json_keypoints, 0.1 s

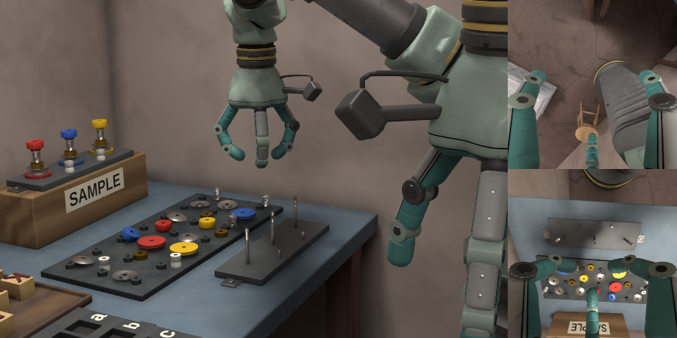R 146 -578 146, 0 0 -100, 100 -1 0, 49, tips 0 -33 134, 28 16 134, -28 16 134. L 444 86 259, 0 0 -100, 0 -100 0, 142, tips 0 82 147, 71 -41 147, -71 -41 147. Base. Camera 826 362 468, -56 -78 -28, -81 59 -2
{"right": {"points": [146.1, -578.3, 265.7, 111.3, -577.5, 145.8, 180.5, -578.3, 145.7], "thumb": [0.0, -32.9, 134.1], "index": [28.1, 16.2, 133.6], "middle": [-28.2, 16.1, 133.6]}, "left": {"points": [444.2, 86.5, 378.6, 444.1, 5.4, 258.6, 443.8, 167.5, 258.6], "thumb": [0.0, 82.0, 146.6], "index": [71.1, -41.0, 146.5], "middle": [-71.1, -41.0, 146.5]}, "base": [0.0, 0.0, 0.000]}

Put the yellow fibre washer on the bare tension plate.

{"right": {"points": [187.0, -589.4, 246.5, 152.6, -595.4, 126.5, 221.1, -583.4, 126.4], "thumb": [0.0, -33.0, 134.7], "index": [28.7, 16.6, 133.8], "middle": [-28.7, 16.6, 133.8]}, "left": {"points": [444.7, 86.5, 378.4, 444.6, 5.3, 258.5, 444.3, 167.4, 258.3]}, "base": [0.1, 0.1, 0.000]}
